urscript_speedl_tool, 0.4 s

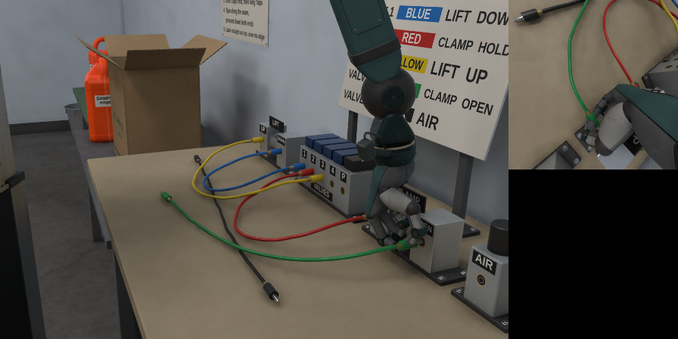R 239 364 711, 47 72 -51, -33 68 66, 2, tips 19 34 106, 19 57 107, 6 45 62. Base. Camera 406, 0 32 95, 100 -1 0

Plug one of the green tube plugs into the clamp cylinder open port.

speedl(in_tool([0.000, 0.000, 0.000, 0.00, 0.00, 0.00]), a=5)
rq_move(255)
set_thumb([0.002, 0.018, -0.014])
set_index([0.005, -0.017, -0.013])
set_middle([0.000, 0.000, 0.003])
set_base([0.000, 0.000, 0.000])
